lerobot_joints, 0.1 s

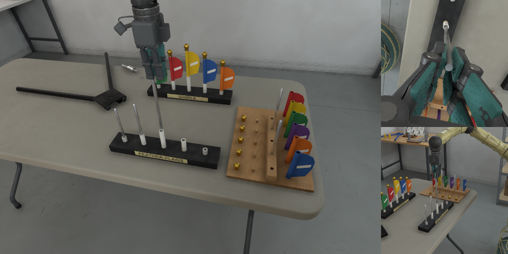R joints 127 21 62 80 125 85 0, 817 -40 1076, 0 0 -100, 75 -66 0, 9. Torso joints 497. Camera 235 129 1394, 68 -31 -66, -45 -89 -5
{"j1.pos": 126.6, "j2.pos": 21.4, "j3.pos": 62.2, "j4.pos": 80.2, "j5.pos": 125.4, "j6.pos": 85.1, "j7.pos": 0.1, "grip.pos": 8, "t1.pos": 496.8}

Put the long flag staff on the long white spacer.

{"j1.pos": 125.8, "j2.pos": 21.7, "j3.pos": 62.0, "j4.pos": 81.0, "j5.pos": 125.1, "j6.pos": 83.9, "j7.pos": 0.5, "grip.pos": 0, "t1.pos": 496.7}
